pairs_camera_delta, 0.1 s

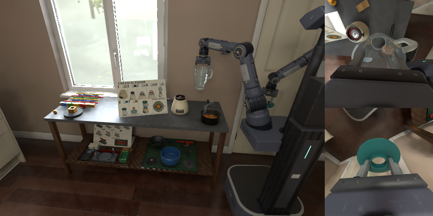R 842 -53 1482, 12 74 66, -88 -23 41, 55. L 312 -284 1448, 0 88 48, 99 5 -10, 80. Base. Camera 811, 0 -88 -48

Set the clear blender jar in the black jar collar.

R: position x=+0 y=+0 z=+0 rotation rx=+0.0 ry=+0.0 rz=-0.1 grip=-10 | L: position x=+0 y=-1 z=+0 rotation rx=+0.0 ry=+0.1 rz=-0.1 grip=+3 | base forward=+8 left=+0 turn_left=+0.4
